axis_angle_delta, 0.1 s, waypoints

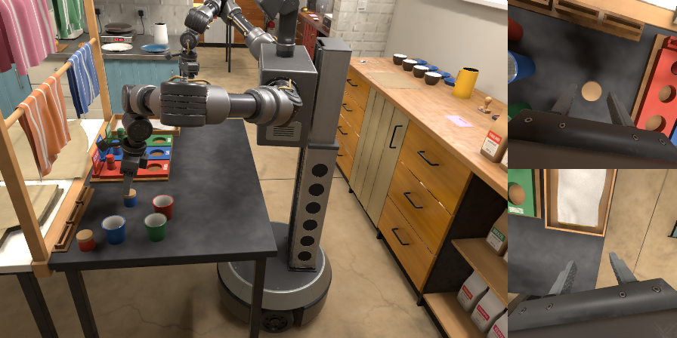R 441 -261 168, 10 1 -99, 49 -87 4, 61. L 525 370 73, 24 3 -97, 13 -99 0, 56. Base. Camera 171 1295 722, -3 -85 -52, -100 0 5

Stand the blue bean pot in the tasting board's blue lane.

right position: 0.1 -0.1 0.0; rotation: 0.96 -0.28 -0.04 0.2
left position: -0.1 -0.1 -0.2; rotation: 0.58 -0.77 0.28 0.1
base: 0.0 0.0 0.1
